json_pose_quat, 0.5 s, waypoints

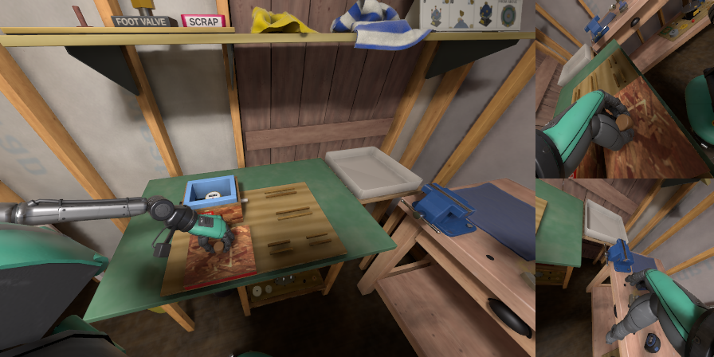R 398 -416 275, 0 0 -100, 100 0 0, 96, tips 15 -12 123, 21 106 124, 4 106 125, -13 107 122, -28 104 102. L 314 285 64, 0 1 -100, -56 83 1, 20, tips 15 -29 124, 21 -65 125, 4 -64 125, -13 -59 121, -27 -61 109. Base. Camera 92 32 571, 73 29 -62, 36 -93 -1
{"right": {"position": [0.398, -0.416, 0.275], "rotation": [0.001, -0.707, -0.707, 0.001], "gripper": 0.096, "thumb": [0.015, -0.012, 0.123], "index": [0.021, 0.106, 0.124], "middle": [0.004, 0.106, 0.125], "ring": [-0.013, 0.107, 0.122], "little": [-0.028, 0.104, 0.102]}, "left": {"position": [0.314, 0.285, 0.064], "rotation": [0.000, -0.292, 0.956, 0.004], "gripper": 0.020, "thumb": [0.015, -0.029, 0.124], "index": [0.021, -0.065, 0.125], "middle": [0.004, -0.064, 0.125], "ring": [-0.013, -0.059, 0.121], "little": [-0.027, -0.061, 0.109]}, "base": [0.000, 0.000, 0.000]}

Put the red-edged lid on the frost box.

{"right": {"position": [0.397, -0.417, 0.275]}, "left": {"position": [0.319, 0.287, 0.152], "rotation": [0.002, -0.293, 0.956, 0.004], "gripper": 0.005, "thumb": [0.016, -0.046, 0.118], "index": [0.021, -0.053, 0.122], "middle": [0.004, -0.058, 0.123]}}
